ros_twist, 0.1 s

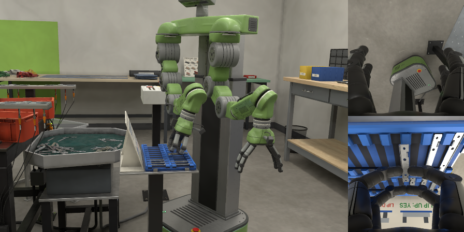R 382 224 115, 27 -18 -95, 52 86 -2, 6, tips 19 -12 131, 18 10 131, -18 6 129, -18 -6 129. L 245 541 114, 0 0 -100, 83 -56 0, 126, tips 18 74 147, 18 -74 147, -18 -74 147, -18 74 147. Base. Camera 1234 1228 514, -63 -75 -18, -77 64 2

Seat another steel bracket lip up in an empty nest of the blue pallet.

right_twist: {linear: {x: 0.005, y: 0.028, z: -0.055}, angular: {x: 0.00, y: 0.00, z: 0.00}}
right_gripper: {position: 0.000}
right_thumb: {thumb_x: 0.000, thumb_y: 0.000, thumb_z: 0.000}
right_index: {index_x: 0.000, index_y: 0.000, index_z: 0.000}
right_middle: {middle_x: 0.000, middle_y: 0.000, middle_z: 0.000}
right_ring: {ring_x: 0.000, ring_y: 0.000, ring_z: 0.000}
left_twist: {linear: {x: 0.000, y: 0.000, z: 0.000}, angular: {x: 0.00, y: 0.00, z: 0.00}}
left_gripper: {position: 0.126}
left_thumb: {thumb_x: 0.000, thumb_y: 0.000, thumb_z: 0.000}
left_index: {index_x: 0.000, index_y: 0.000, index_z: 0.000}
left_middle: {middle_x: 0.000, middle_y: 0.000, middle_z: 0.000}
left_ring: {ring_x: 0.000, ring_y: 0.000, ring_z: 0.000}
cmd_vel: {linear: {x: 0.000, y: 0.000}, angular: {z: 0.00}}
